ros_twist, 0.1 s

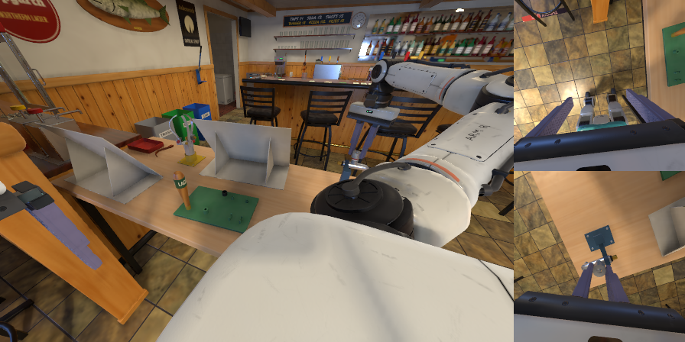R -3 -737 1093, 0 1 -100, 89 -45 -1, 29. L 372 -32 1156, 0 0 -100, 0 -100 0, 128. Base. Head -66 34. Camera 106 -81 1394, 34 -75 -57, -91 -41 0

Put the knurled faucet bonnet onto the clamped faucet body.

right_twist: {linear: {x: -0.013, y: 0.006, z: -0.024}, angular: {x: 0.00, y: 0.00, z: 0.00}}
right_gripper: {position: 0.000}
left_twist: {linear: {x: 0.000, y: 0.000, z: 0.000}, angular: {x: 0.00, y: 0.00, z: 0.00}}
left_gripper: {position: 0.128}
cmd_vel: {linear: {x: 0.000, y: 0.000}, angular: {z: 0.00}}
head: {pan: 0.00, tilt: 0.00}
